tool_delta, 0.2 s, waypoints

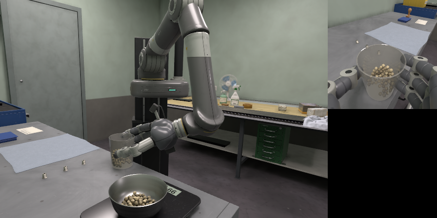R -120 246 640, -92 38 7, 8 0 100, 69, tips 0 -50 176, 30 43 178, 0 42 178, -30 39 178. Camera 1206, 0 18 98, 100 -2 0

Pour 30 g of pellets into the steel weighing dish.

R499500500500500500499t500499500i500501500m500501500r500501500
